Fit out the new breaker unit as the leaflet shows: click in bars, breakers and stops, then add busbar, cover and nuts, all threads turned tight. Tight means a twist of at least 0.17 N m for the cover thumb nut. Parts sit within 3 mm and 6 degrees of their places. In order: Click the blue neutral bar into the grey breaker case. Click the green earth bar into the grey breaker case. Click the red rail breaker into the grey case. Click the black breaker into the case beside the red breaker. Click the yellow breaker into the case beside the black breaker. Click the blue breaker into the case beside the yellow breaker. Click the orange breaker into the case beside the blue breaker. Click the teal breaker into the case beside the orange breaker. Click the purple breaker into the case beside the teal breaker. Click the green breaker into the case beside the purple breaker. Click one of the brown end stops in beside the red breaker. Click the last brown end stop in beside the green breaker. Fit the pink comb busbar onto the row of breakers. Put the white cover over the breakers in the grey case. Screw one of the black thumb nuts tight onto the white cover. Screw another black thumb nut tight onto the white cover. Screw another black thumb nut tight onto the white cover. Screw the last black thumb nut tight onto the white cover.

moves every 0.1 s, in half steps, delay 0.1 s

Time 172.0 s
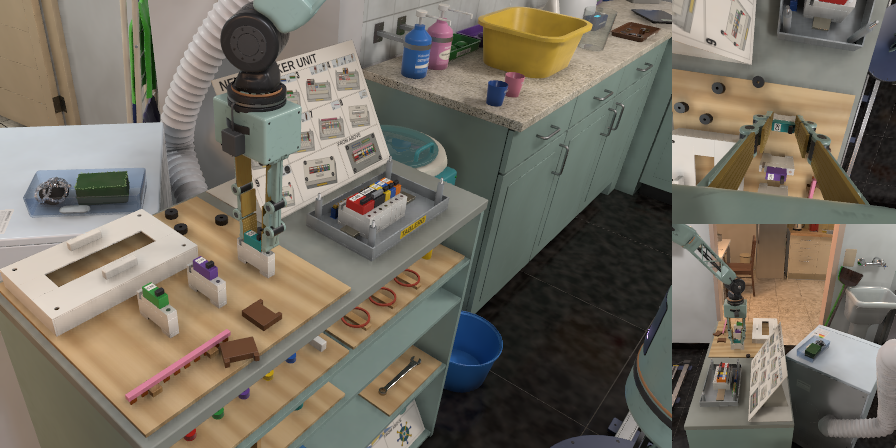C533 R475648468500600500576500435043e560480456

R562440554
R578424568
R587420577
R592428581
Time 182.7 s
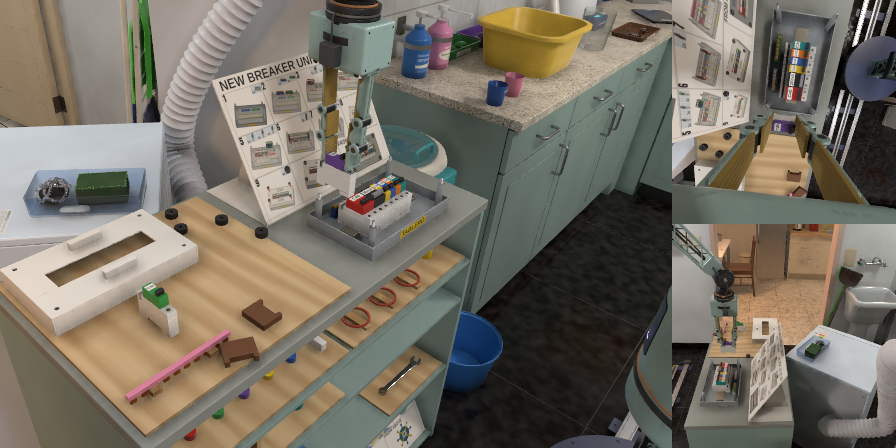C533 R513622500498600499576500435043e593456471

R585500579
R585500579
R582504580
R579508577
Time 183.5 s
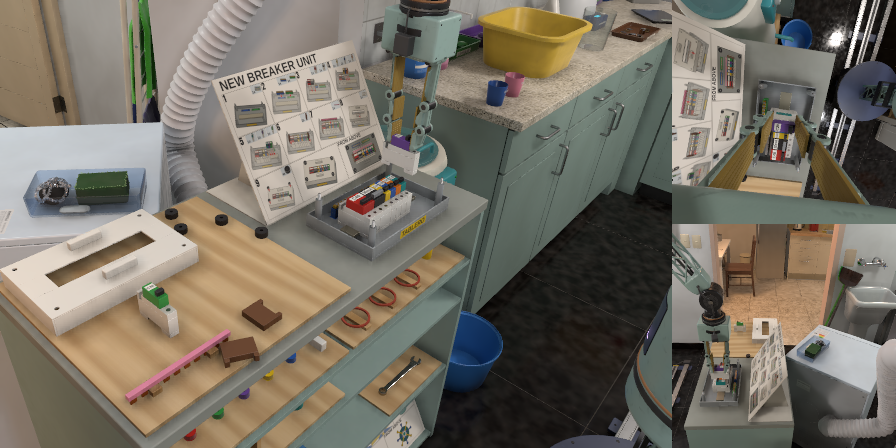C533 R542627528499600499576500435043e607452486

R504510506
hold
R500500500
hold
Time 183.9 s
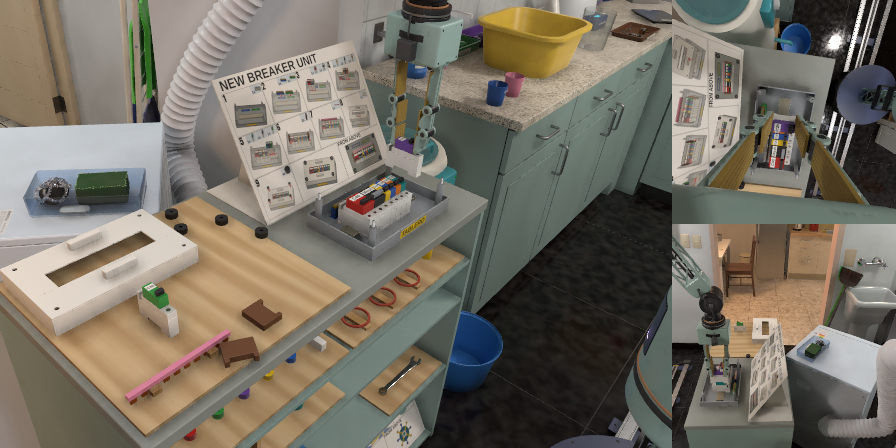C533 R544629529500600500576500435043e606453487

R500504500
R500526500
R500552500
R498568499
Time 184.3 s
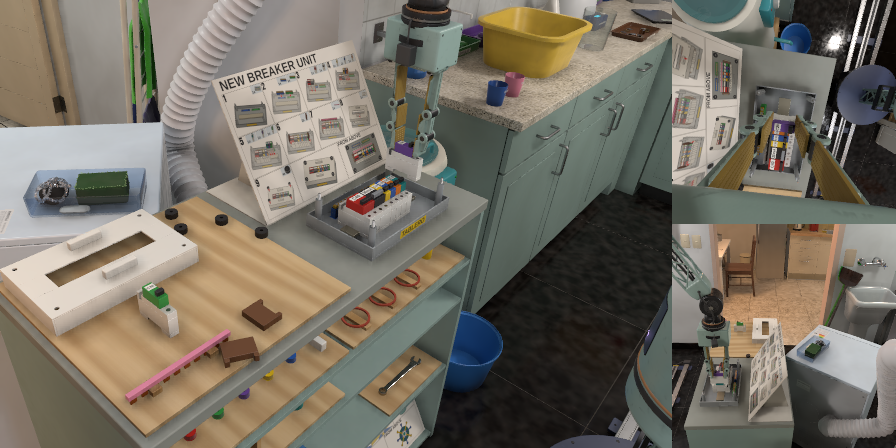C533 R544634529500600500576499435043e603456490

R499568497
R497552497
R497534497
R499520497
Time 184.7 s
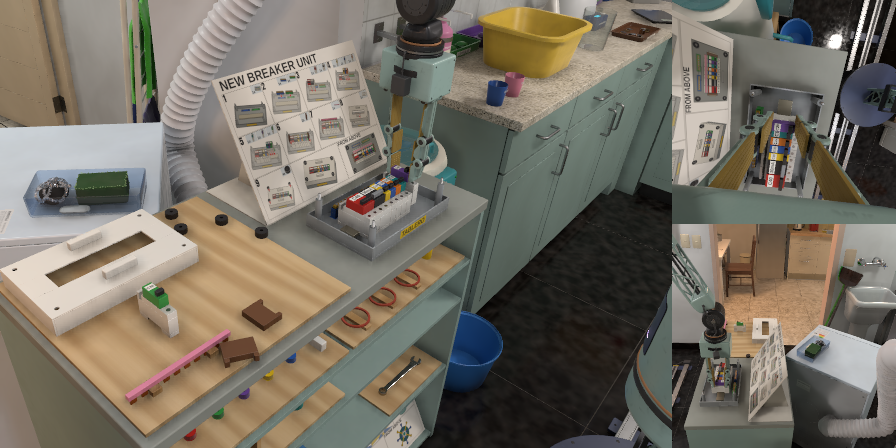C533 R543646529501600500576499435043e595462494

R498518499
R501520498
R500522500
R500520500
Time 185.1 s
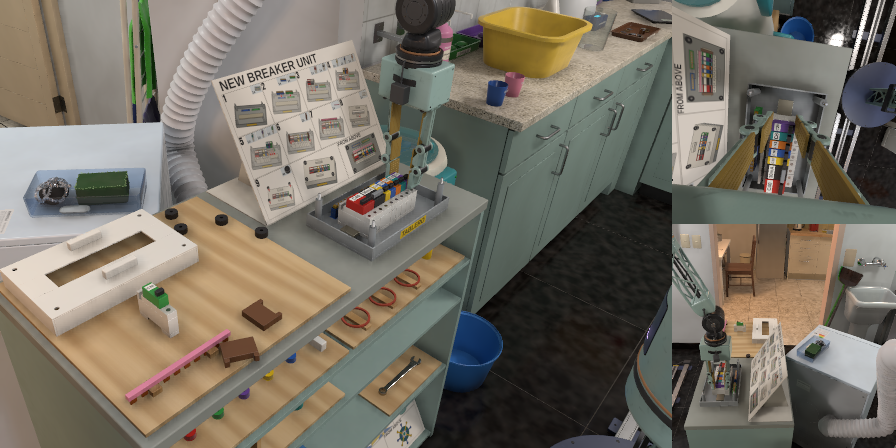C533 R543649529500600500576500435043e594464495

hold
R500510500
R500502500
R500500500
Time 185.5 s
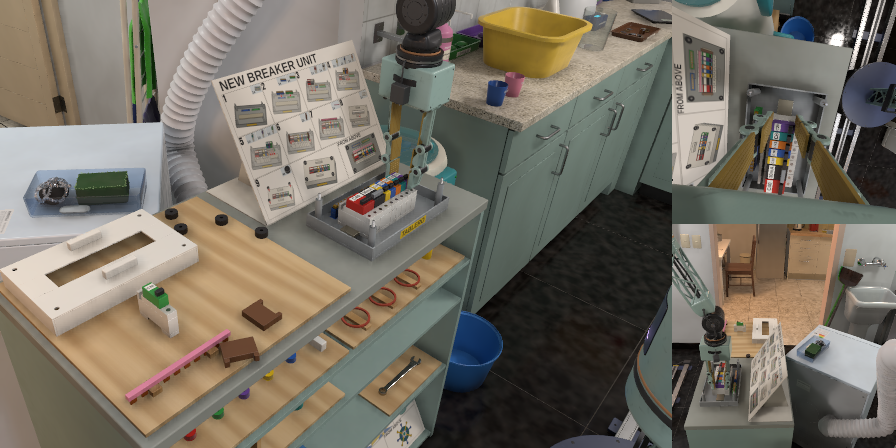C533 R543649529500600500576500435043e594464495

hold
hold
R500500500500500500513
hold
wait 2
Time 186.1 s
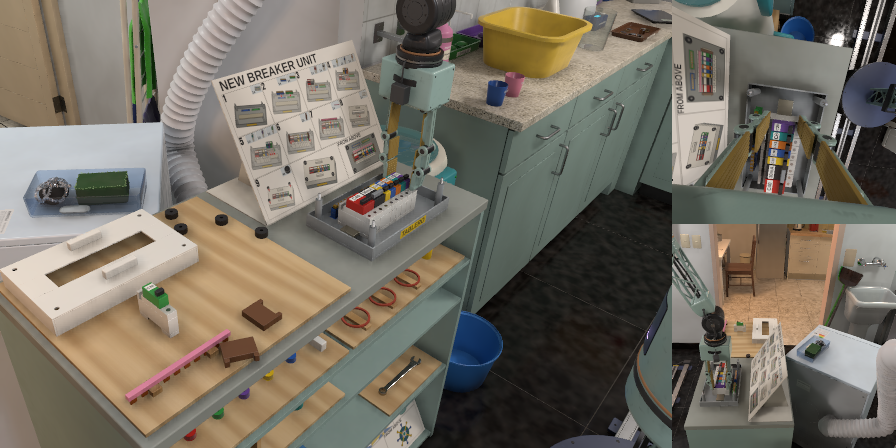C533 R543649529500600500576500435056e594464495

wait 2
R500492500
R500480500
R495464496
R489456488500500500506
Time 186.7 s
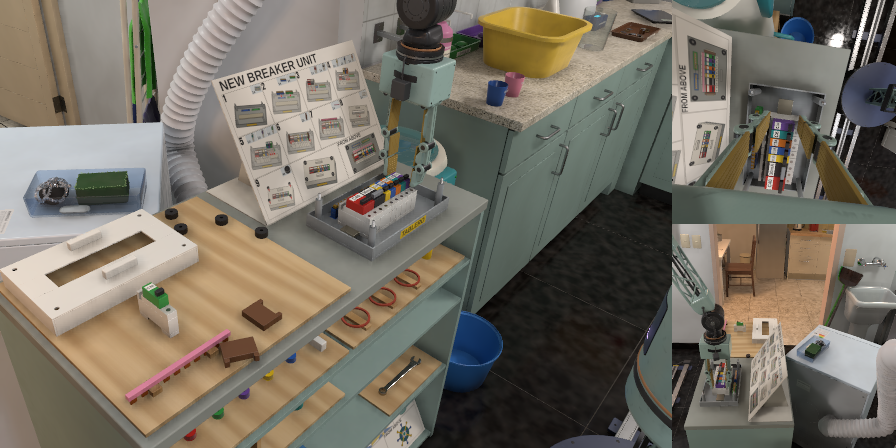C533 R543645528500600500576500435056e596461493

R472458471
R452470456
R430486435
R420496421
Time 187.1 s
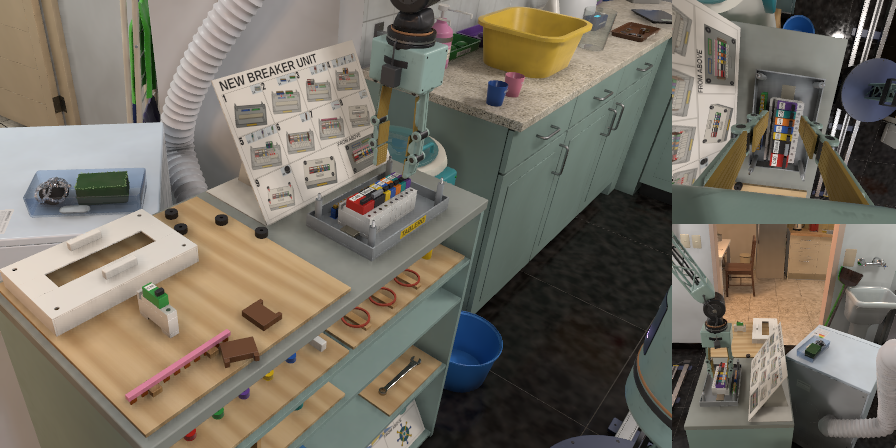C533 R533638519500600500576500435062e595459484

R413500416
R413500416
R411500416
R409502415
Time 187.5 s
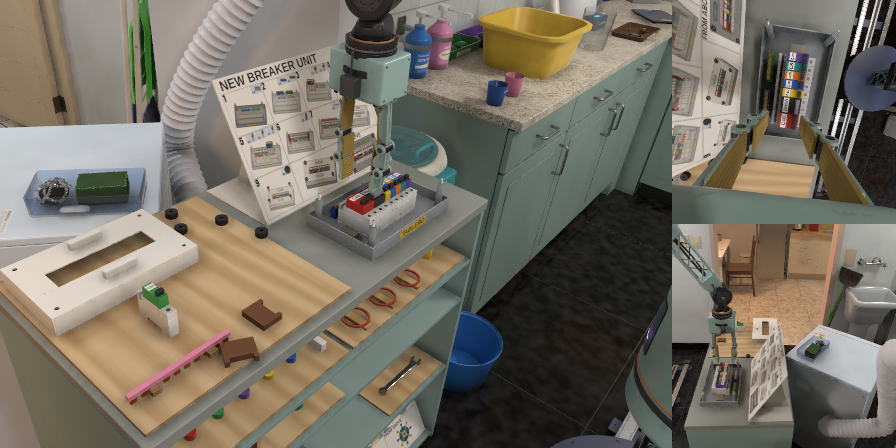C533 R514638500501600501576500435062e584463473

R412500414
R414502414
R411502416
R411502416
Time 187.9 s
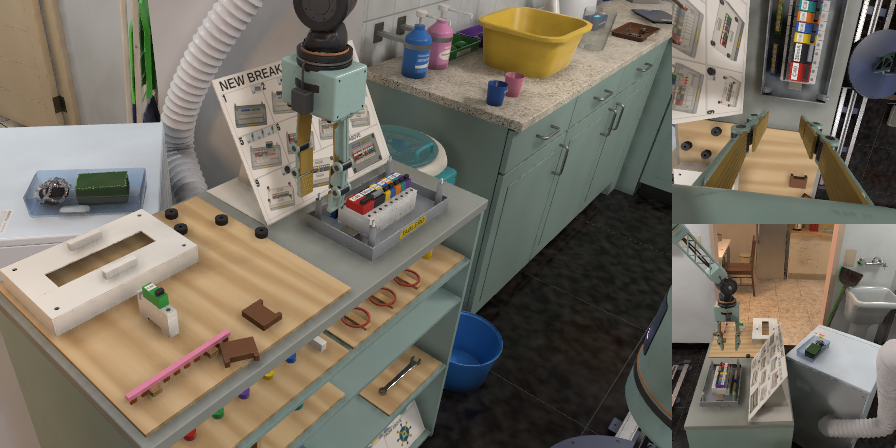C533 R495638481501600501576500435062e574469462

R411502416
R411500416
R409502415
R412502414
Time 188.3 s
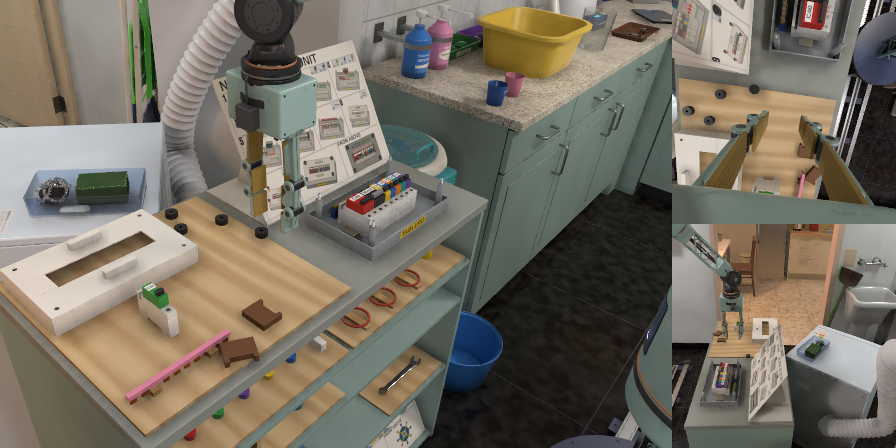C533 R475638462502600501576499435062e563477451

R411502416
R411502416
R411504416
R411504416
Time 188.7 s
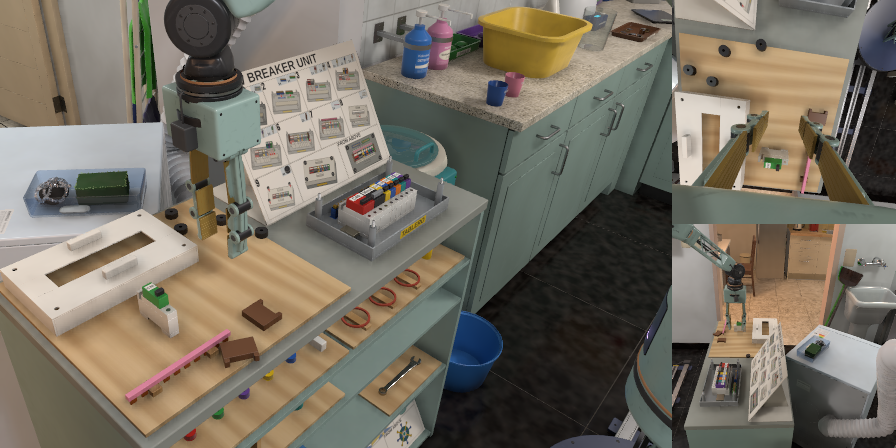C533 R456638443502600501576499435062e553488441

R418510425
R431514437
R452516456
R469512472
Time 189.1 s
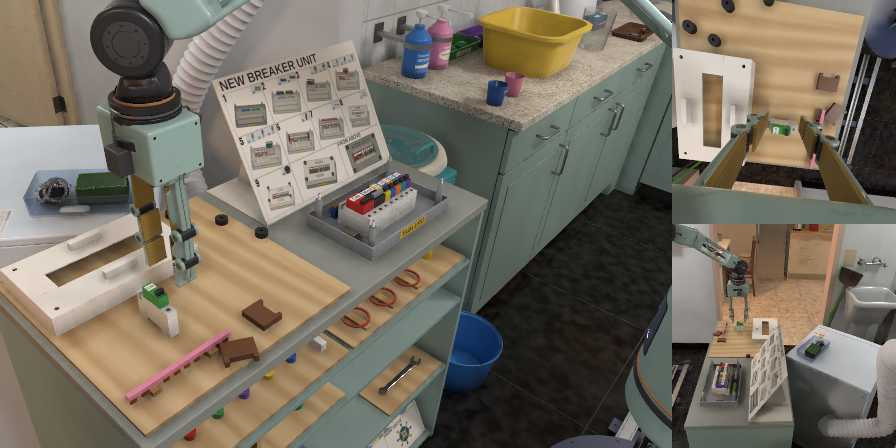C533 R441640429502600501576499435062e544500432

R487508489
hold
hold
R499500502
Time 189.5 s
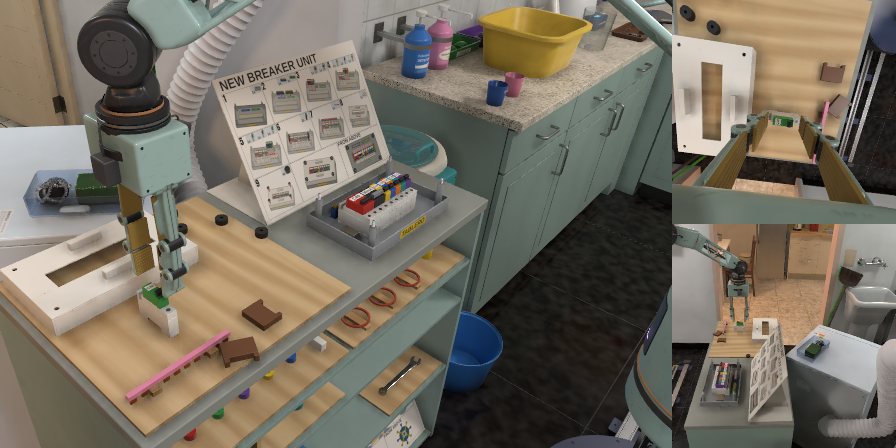C533 R440641428500600500576500435062e543500432

hold
hold
R500506500
R500514500
R500522500
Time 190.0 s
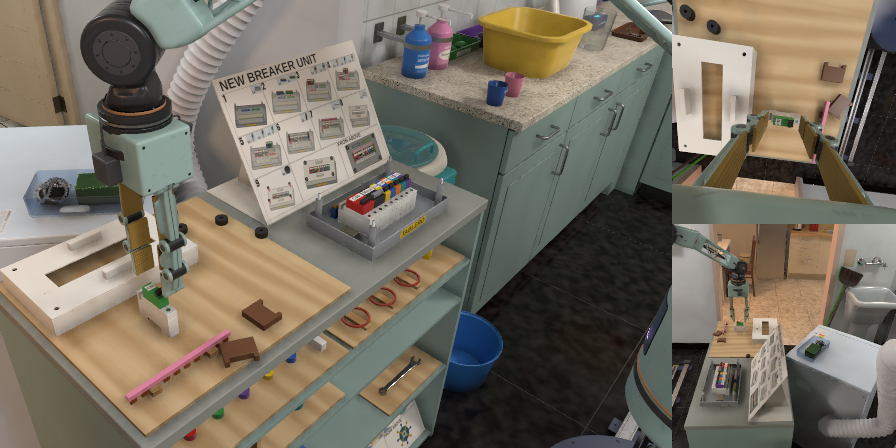C533 R440641428500600500576500435062e544500432

R500528500
R499526502
R499522502
R500512500
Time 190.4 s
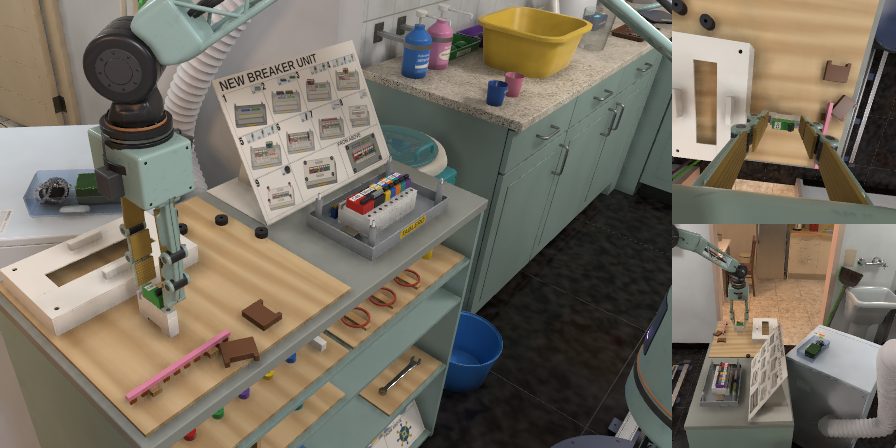C533 R440647428500600500576500435062e541504432

hold
R500502500
R500500500500500500469
hold
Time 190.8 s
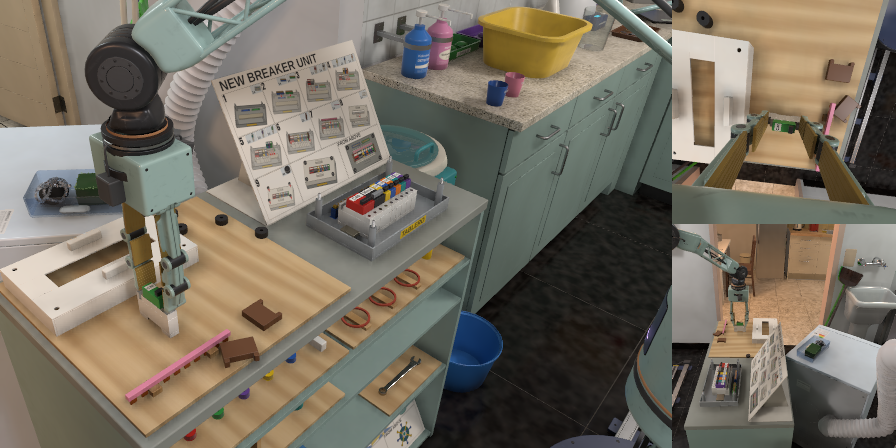C533 R440649428500600500576500435062e541504432

hold
hold
hold
hold
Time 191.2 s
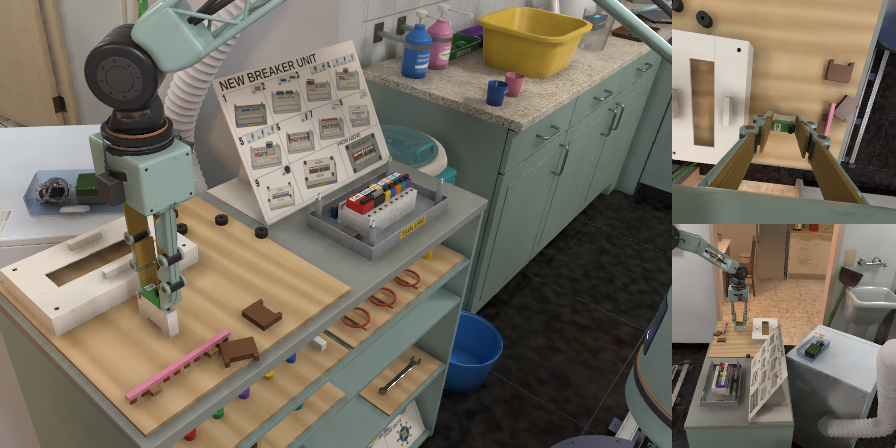C533 R440649428500600500576500435043e541504432

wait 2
R509492510
R521480520
R540460537
R555442553
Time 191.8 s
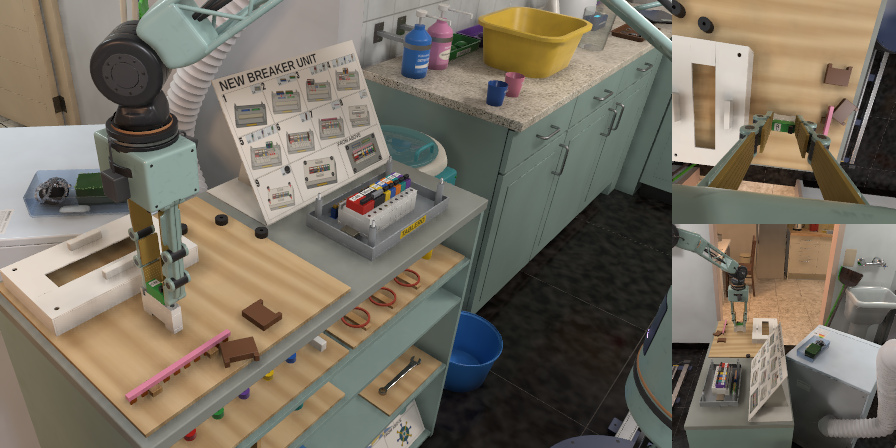C533 R443646431499600500576500435043e545498435

R571426570
R580420579
R584428581
R584438581
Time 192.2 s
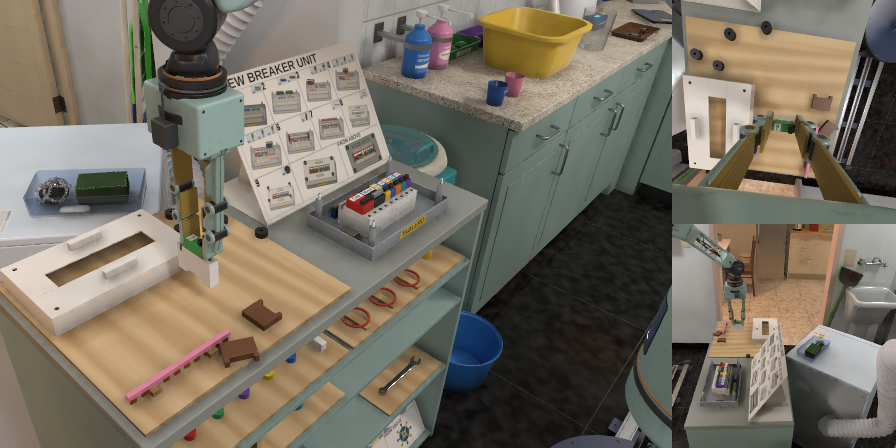C533 R459630446497600499576502435043e561478444

R581458582
R583474582
R583490582
R583496582
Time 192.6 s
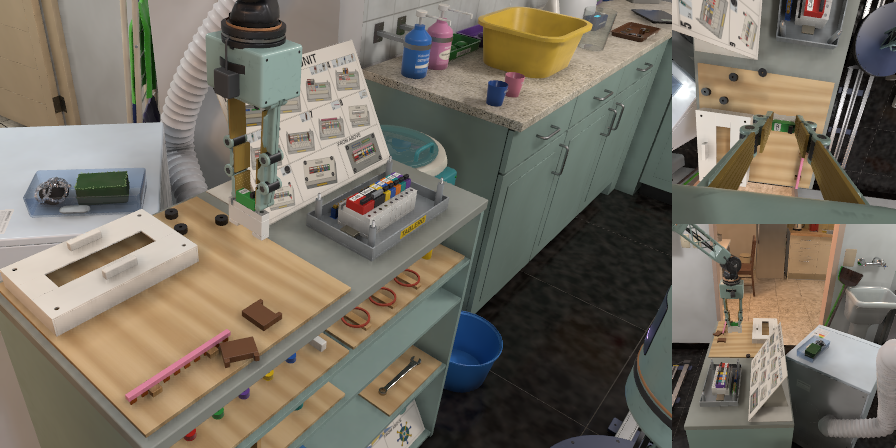C533 R477622464498600499576501435043e574467453

R583500582
R583500582
R583500582
R583500582
